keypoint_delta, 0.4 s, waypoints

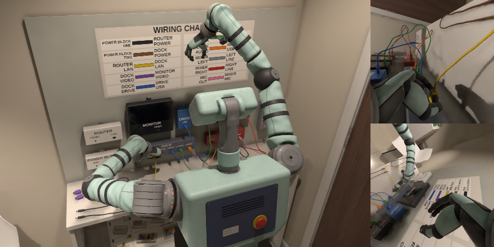R 52 301 1118, 13 84 52, -98 19 -6, 31, tips 13 17 105, 17 61 105, 4 61 105. L -153 826 1138, -20 81 55, -96 -5 -26, 4, tips 16 -27 91, 15 -50 93, 6 -38 53. Base. Camera 921, 0 48 88, 100 -1 0

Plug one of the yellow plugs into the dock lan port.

R499500500501500499501500499t500499499i501499501 L499500502503498503495498501t502478486i505521483m500500500 B500500500
